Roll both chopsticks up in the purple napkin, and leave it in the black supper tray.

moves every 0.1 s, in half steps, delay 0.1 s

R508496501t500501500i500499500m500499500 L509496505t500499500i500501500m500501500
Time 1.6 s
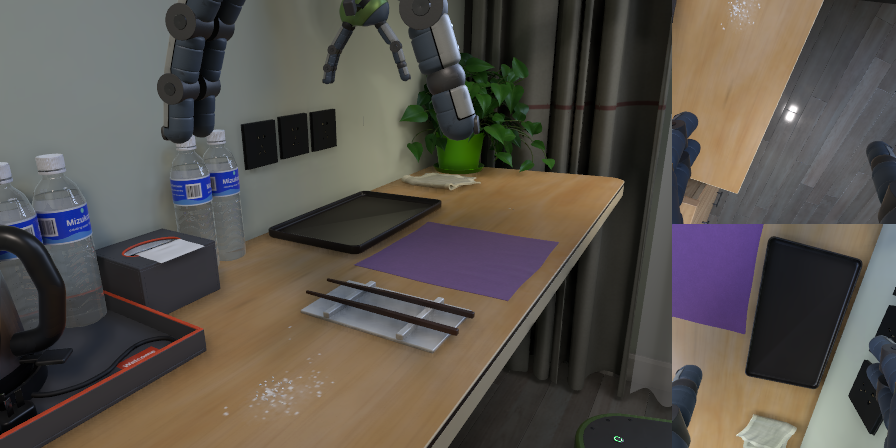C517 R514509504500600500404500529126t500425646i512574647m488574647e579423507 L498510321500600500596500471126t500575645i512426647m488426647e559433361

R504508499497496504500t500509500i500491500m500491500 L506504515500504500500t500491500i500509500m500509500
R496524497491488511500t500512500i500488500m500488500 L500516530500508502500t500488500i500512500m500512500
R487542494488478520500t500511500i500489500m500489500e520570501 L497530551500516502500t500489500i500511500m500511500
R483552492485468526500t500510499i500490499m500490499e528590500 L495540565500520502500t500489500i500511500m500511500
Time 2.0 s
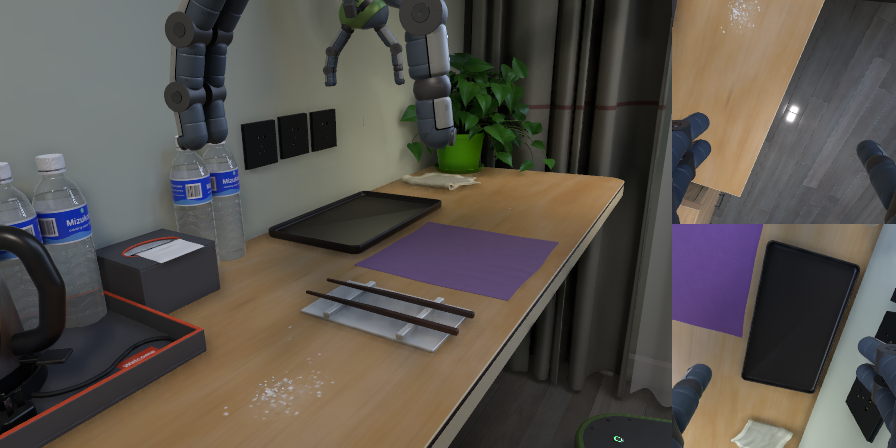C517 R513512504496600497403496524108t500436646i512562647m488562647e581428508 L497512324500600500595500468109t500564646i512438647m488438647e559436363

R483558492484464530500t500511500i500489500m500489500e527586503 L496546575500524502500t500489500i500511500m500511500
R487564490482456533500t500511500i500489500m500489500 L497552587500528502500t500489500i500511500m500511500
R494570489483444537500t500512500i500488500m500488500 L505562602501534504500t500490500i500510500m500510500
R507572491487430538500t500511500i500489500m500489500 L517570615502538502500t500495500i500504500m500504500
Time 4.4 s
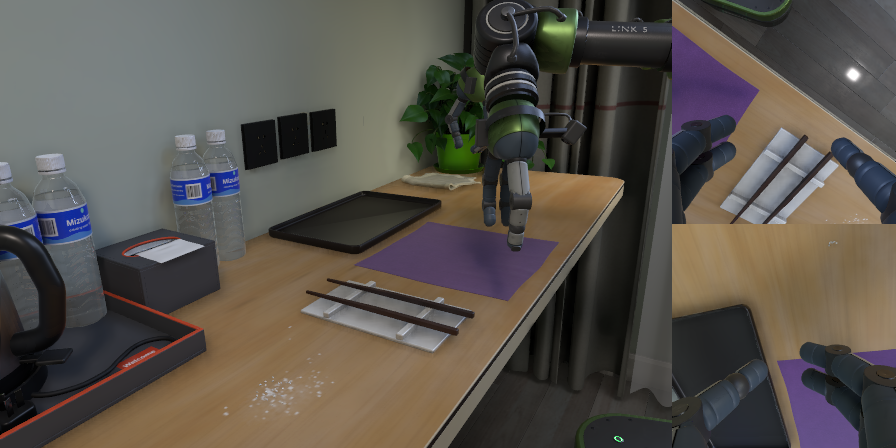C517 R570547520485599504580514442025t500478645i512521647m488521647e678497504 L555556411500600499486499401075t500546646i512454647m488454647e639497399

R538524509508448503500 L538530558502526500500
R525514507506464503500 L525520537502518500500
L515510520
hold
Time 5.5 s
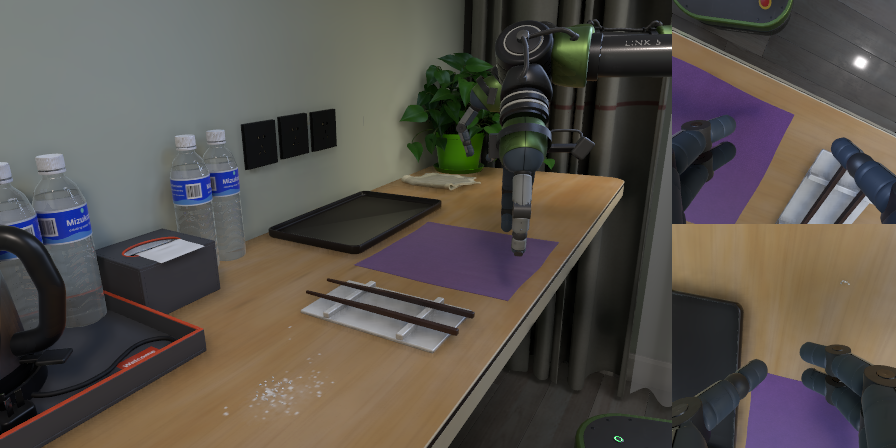C517 R575551522483598505592518465025t500478645i512521647m488521647e686496503 L560561419500600500473500404075t500546646i512454647m488454647e642497398

B505523481
B508537470
L496502490 B511547462
B513556455
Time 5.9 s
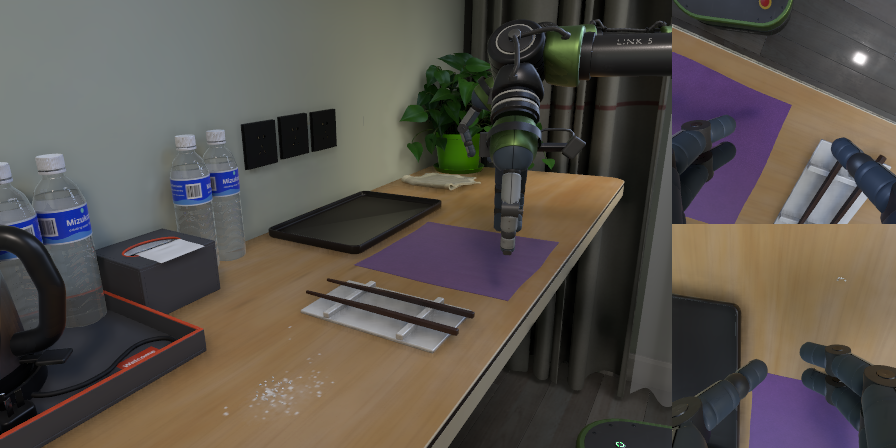C517 R575551519483598505589518459025t500478645i512521647m488521647e684496490 L554560417500600500468499405075t500546646i512454647m488454647e632497389

B515562451
B515564448
B515563449
B514559451
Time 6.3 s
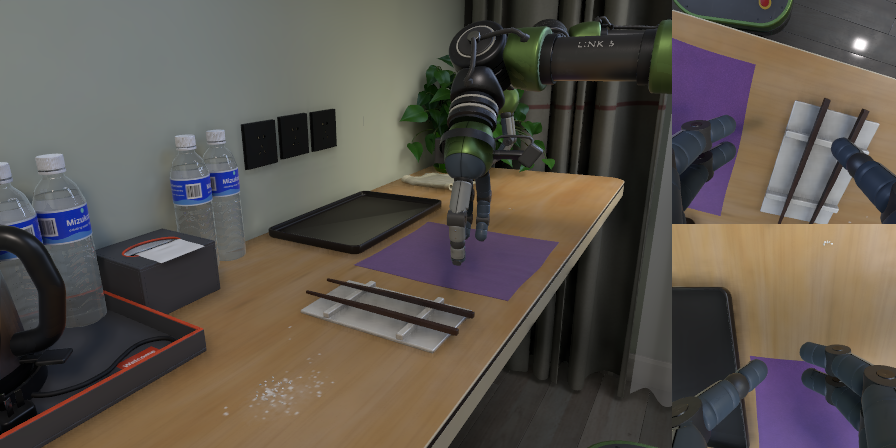C517 R572551509484598508583518447025t500478645i512521647m488521647e676496466 L537561411500600500455500411075t500546646i512454647m488454647e610497373

B513552457
B510543464
B507532474
B504519484
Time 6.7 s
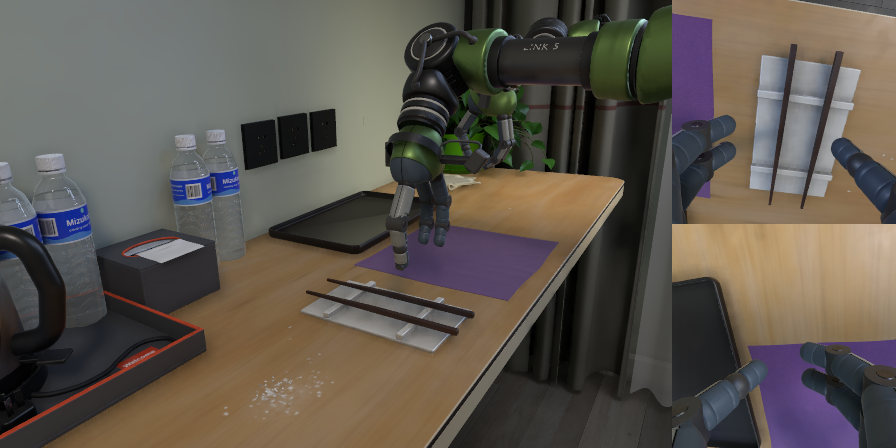C517 R569551503485598510576518438025t500478645i512521647m488521647e669496449 L523561409500600500445500417075t500546646i512454647m488454647e593497364

hold
hold
hold
hold
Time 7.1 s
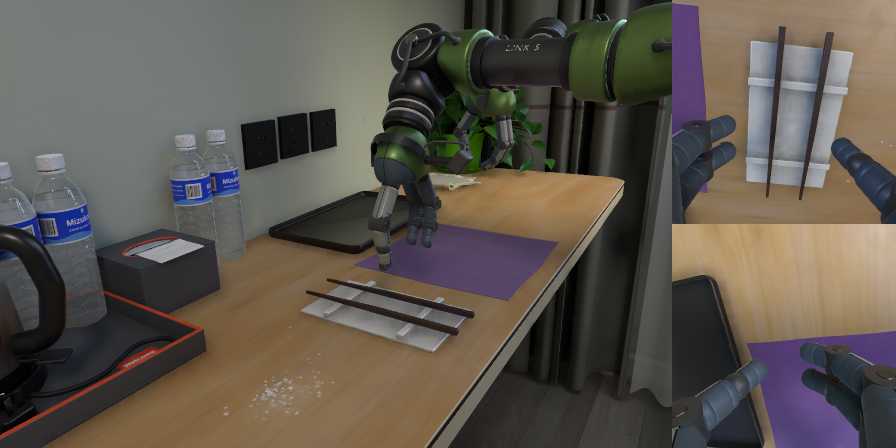C517 R569551503485598510575518436025t500478645i512521647m488521647e668496448 L521561410500600500443500418075t500546646i512454647m488454647e592497363

hold
hold
R498502496 L498504496 B500500500
R502514499e500514500 L502514499e500514500
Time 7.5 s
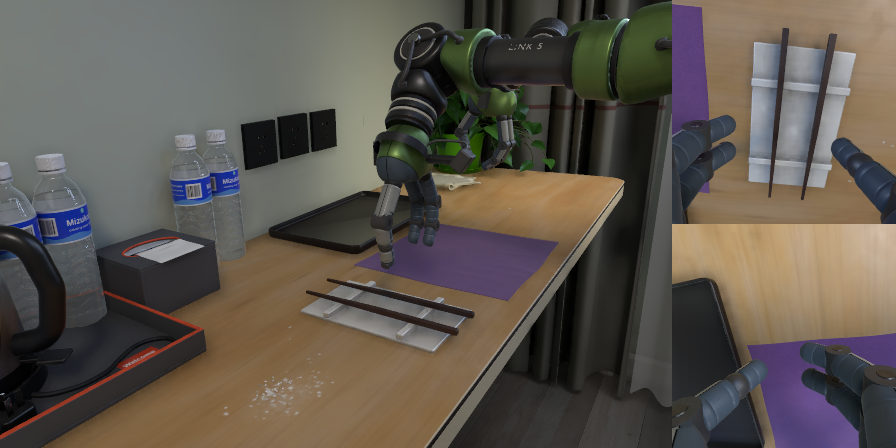C517 R569551503485598510575518436025t500478645i512521647m488521647e668496448 L521561410500600500443500418075t500546646i512454647m488454647e592497363

R504532500e500532500 L504530500e500532500
R504550500e500548500 L504548500e500548500
R502558499e500556500 L502558499e500556500
R499556498e500558500 L499558498e500558500
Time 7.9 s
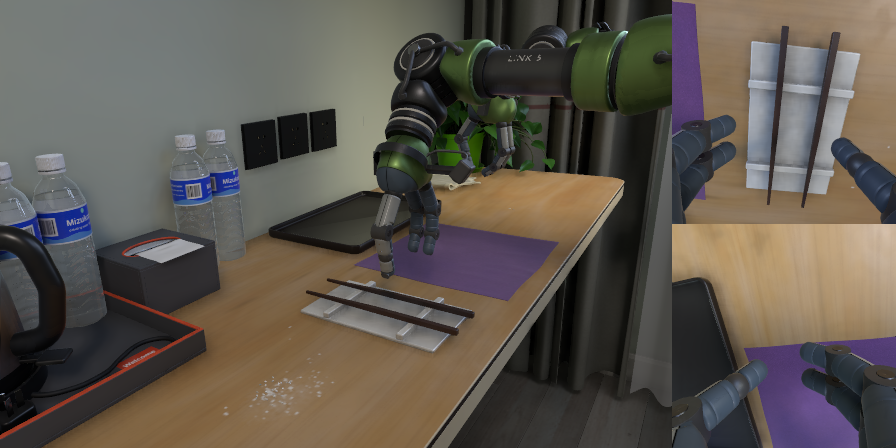C517 R569556503485598510575518436025t500478645i512521647m488521647e668502448 L521566410500600500443500418075t500546646i512454647m488454647e592503363

R499544498e500552500 L499544498e500552500
R502524499 L502524499
hold
hold
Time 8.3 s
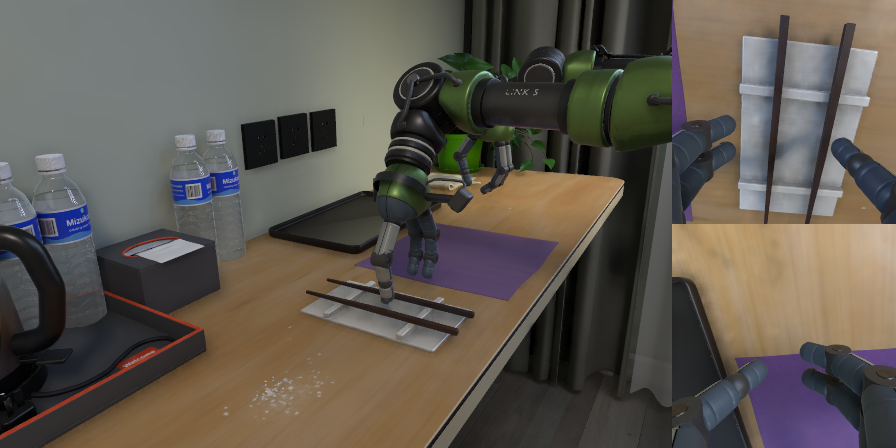C517 R569563503485598510575518436025t500478645i512521647m488521647e668508448 L521573410500600500443500418075t500546646i512454647m488454647e592509363

hold
hold
hold
Lt500499500i500501500m500501500
L498502496t500496500i500505500m500505500
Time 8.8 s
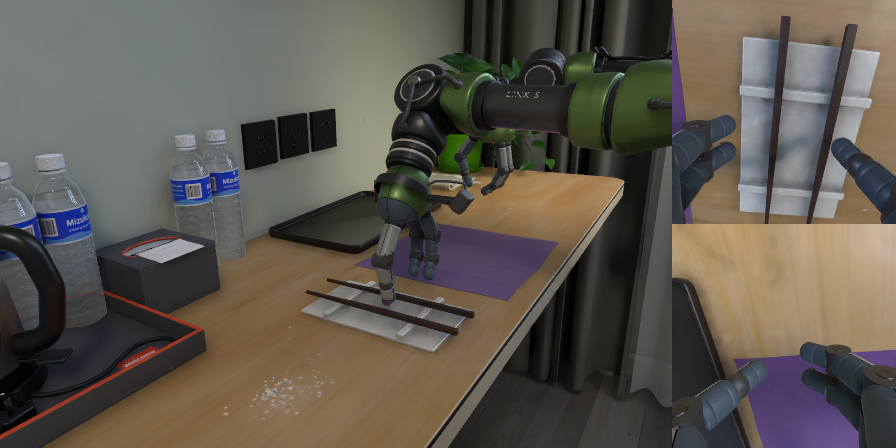C517 R569563503485598510575518436025t500478645i512521647m488521647e668508448 L521573410500600500443500418075t500546646i512455647m488455647e592509363

L496504493
L495506489t500496500i500505500m500505500
L494506488i500501500m500501500
L494506488t500500499i500501500m500501500
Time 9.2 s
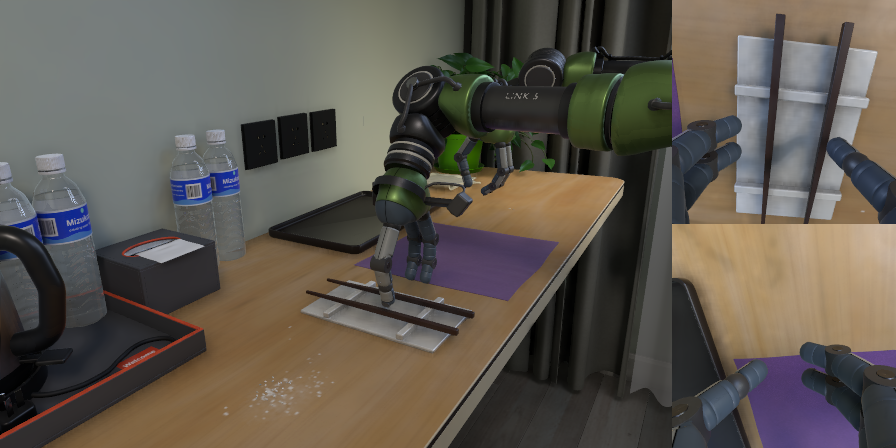C517 R569563503485598510575518436025t500478645i512521647m488521647e668508448 L520574409500600500443500418065t500542646i512459647m488459647e592509363

L494506488t500498500i500502500m500502500
L495508491t500499500i500501500m500501500
L497510495t500496500i500503500m500503500
L499512498t500499500i500501500m500501500
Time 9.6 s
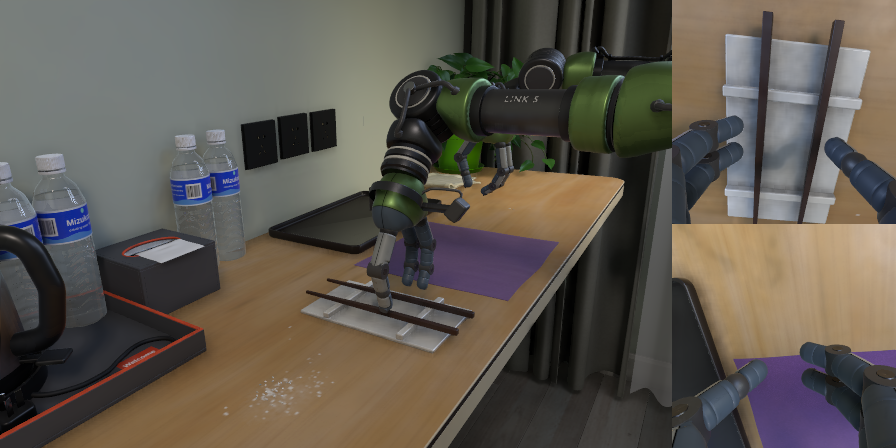C517 R569563503485598510575518436025t500478645i512521647m488521647e668508448 L519575407500600500443500418063t500540646i512461647m488461647e592509363

L499512498
L502512499t500501500i500499500m500499500
L502514499
L502514499
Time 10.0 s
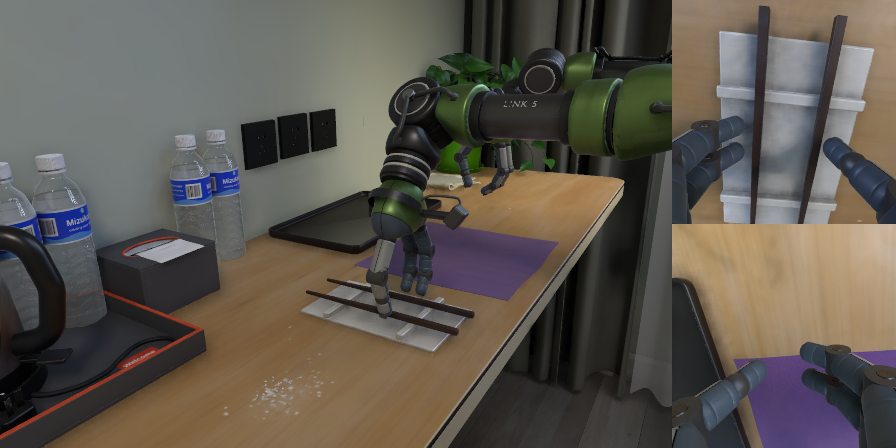C517 R569563503485598510575518436025t500478645i512521647m488521647e668508448 L519577407500600500443500418062t500540646i512461647m488461647e592509363

L502514499
L502514499
L502514499
L502514499
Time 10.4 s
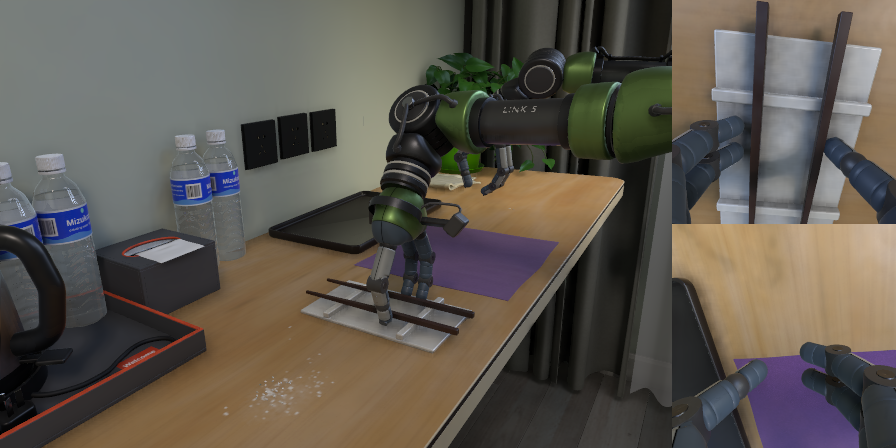C517 R569563503485598510575518436025t500478645i512521647m488521647e668508448 L519580407500600500443500418062t500540646i512461647m488461647e592509364

L502498499t500498500i500502500m500502500
Lt500495500i500505500m500505500
hold
Lt500495500i500505500m500505500
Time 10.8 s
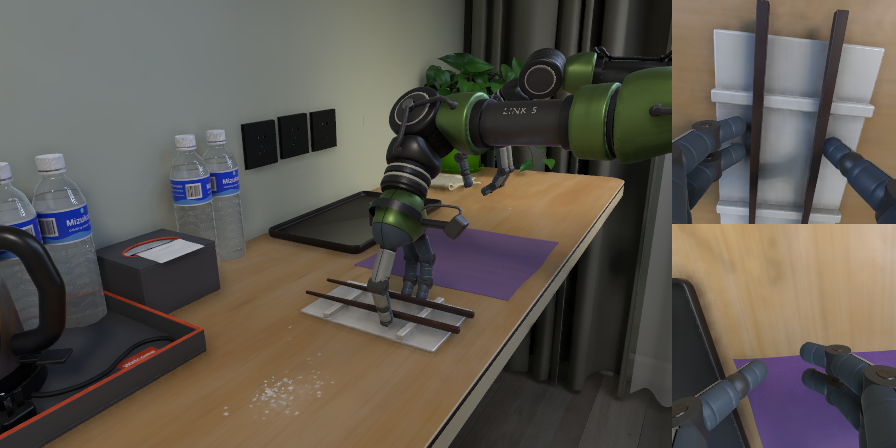C517 R569563503485598510575518436025t500478645i512521647m488521647e668508448 L519580407500600500443500418055t500537646i512464647m488464647e592509364

Lt500495500i500505500m500505500
Lt500495500i500505500m500505500
Lt500495500i500505500m500505500
Lt500495500i500505500m500505500
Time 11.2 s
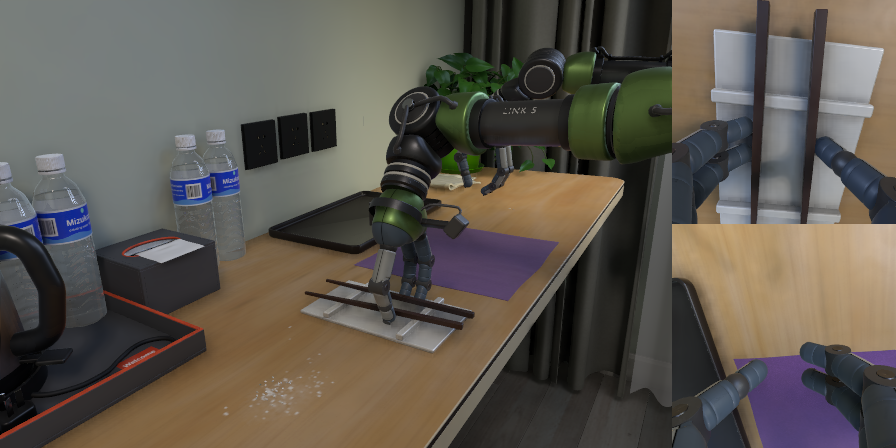C517 R569563503485598510575518436025t500478645i512521647m488521647e668508448 L519580407500600500443500418045t500531646i512469647m488469647e592509364

Lt500495500i500505500m500505500
Lt500495500i500505500m500505500
Lt500495500i500505500m500505500
Lt500495500i500505500m500505500
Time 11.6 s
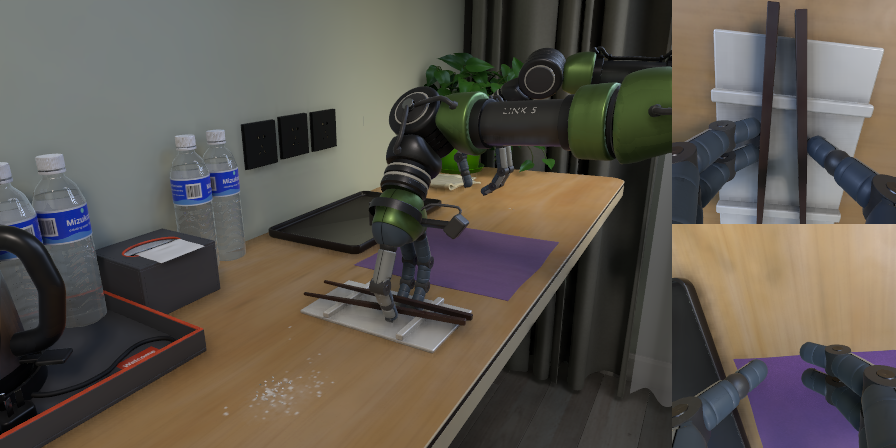C517 R569563503485598510575518436025t500478645i512521647m488521647e668508448 L519580407500600500443500418033t500525646i512475647m488475647e592509364

Lt500495500i500505500m500505500
Lt500495500i500505500m500505500
Lt500495500i500505500m500505500
Lt500495500i500505500m500505500
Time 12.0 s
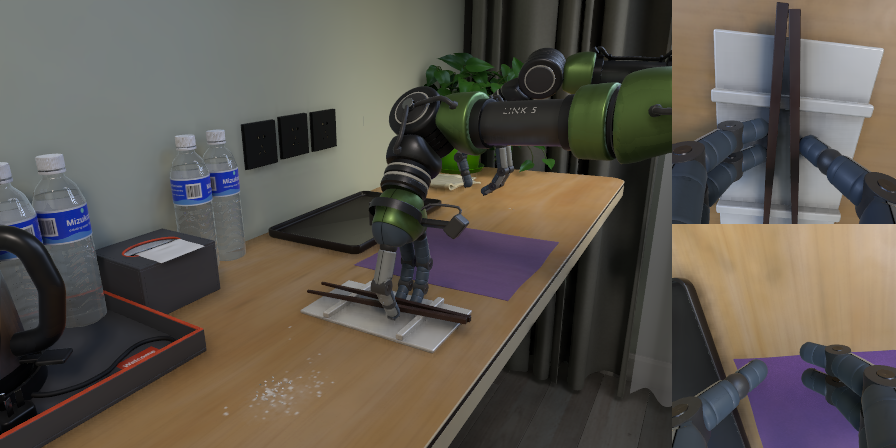C517 R569563503485598510575518436025t500478645i512521647m488521647e668508448 L519580407500600500443500418021t500519646i512481647m488481647e592509364

Lt500495500i500505500m500505500
Lt500495500i500506500m500506500
Lt500495500i500506500m500506500
Lt500499500i500506500m500506500
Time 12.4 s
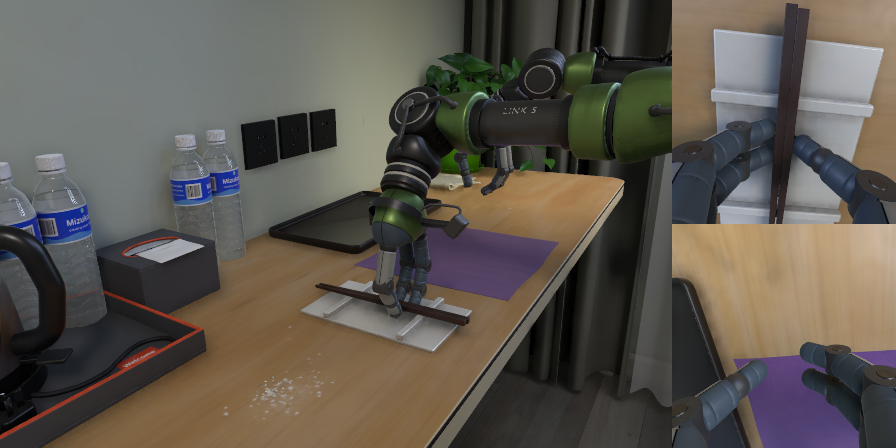C517 R569563503485598510575518436025t500478645i512521647m488521647e668508448 L519580407500600500443500418011t500515646i512486647m488486647e592509364

Lt500497499i500502499m500502499
Lt500493497i500504498m500504498
Lt500488495i500506497m500506497
Li500508496m500508496
Lt500488495i500509496m500509496
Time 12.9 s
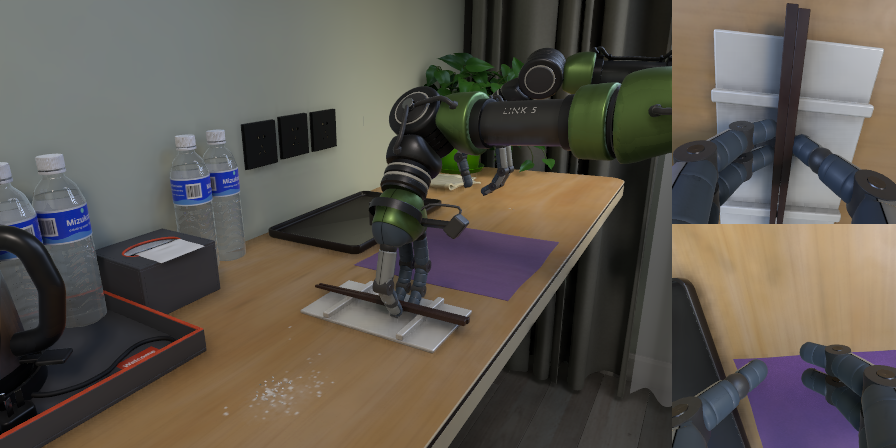C517 R569563503485598510575518436025t500478645i512521647m488521647e668508448 L519580407500600500443500418009t500513645i512487647m488487647e592509364

hold
Lt500489496
hold
hold
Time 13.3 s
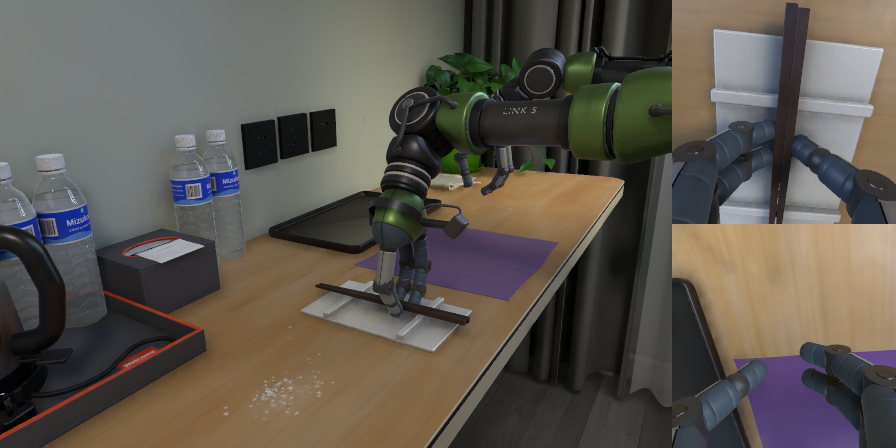C517 R569563503485598510575518436025t500478645i512521647m488521647e668508448 L519580407500600500443500418009t500513645i512487647m488487647e592509364

hold
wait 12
L502488499
L502476499500502500500
L504458504500508500500
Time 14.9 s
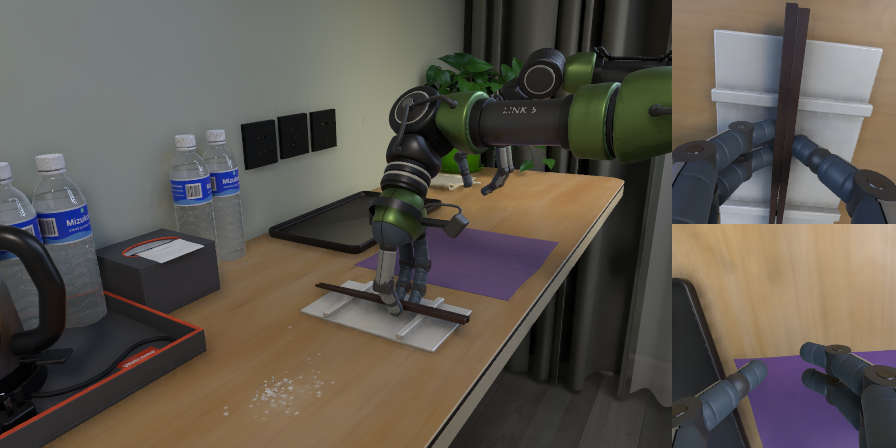C517 R569563503485598510575518436025t500478645i512521647m488521647e668508448 L519578407500600500443500418009t500513645i512487647m488487647e592509363

L507448514500516500500
L512448532500532500500
L515456553500546500500
L523468576500564500500
